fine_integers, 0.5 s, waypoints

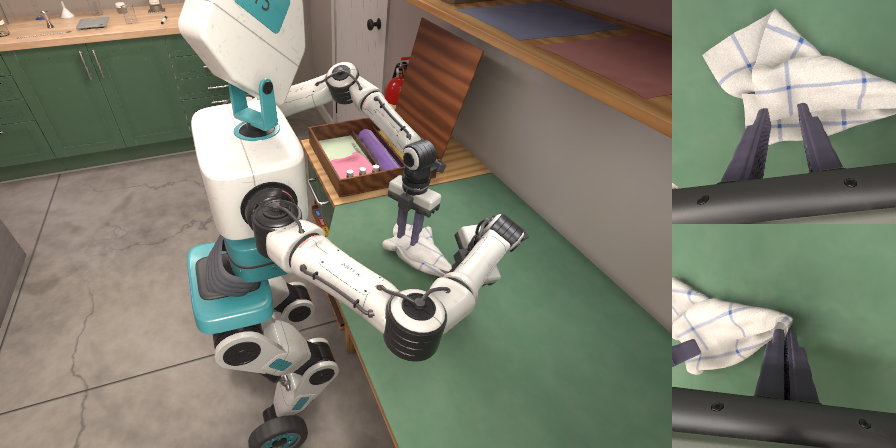R 463 -277 43, 2 40 -91, -12 -91 -40, 2. L 420 -114 52, 0 0 -100, 44 -90 0, 33. Base. Camera -36 -818 812, 25 71 -66, 94 -34 -1
46281,-27709,4348,-27203,1678,117,184,41968,-11414,5232,-30576,-7165,0,3302,0,0,0

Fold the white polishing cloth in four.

46281,-27705,4337,-27195,1672,116,60,41886,-11023,2292,-30574,-7154,11,3302,-2,-4,2
